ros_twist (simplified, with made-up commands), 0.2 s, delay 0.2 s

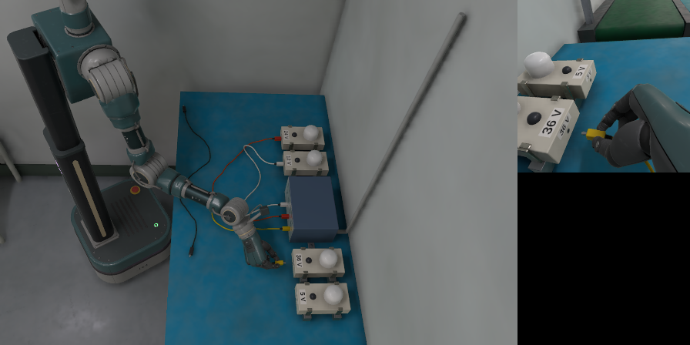R 305 -719 803, 58 -41 -71, -58 -81 -1, 0, tips 15 38 124, 16 58 125, 7 45 63, -10 43 56, -22 41 51. Base. Camera -192 -1138 2224, 37 43 -82, 83 -55 9

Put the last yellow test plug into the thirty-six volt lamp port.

twist: {linear: {x: 0.001, y: 0.000, z: -0.002}, angular: {x: 0.00, y: 0.00, z: 0.00}}
gripper: {position: 0.001}
thumb: {thumb_x: 0.000, thumb_y: 0.000, thumb_z: 0.000}
index: {index_x: 0.000, index_y: 0.000, index_z: 0.000}
middle: {middle_x: 0.000, middle_y: 0.000, middle_z: 0.000}
ring: {ring_x: 0.000, ring_y: 0.000, ring_z: 0.000}
little: {little_x: 0.000, little_y: 0.000, little_z: 0.000}
cmd_vel: {linear: {x: 0.000, y: 0.000}, angular: {z: 0.00}}
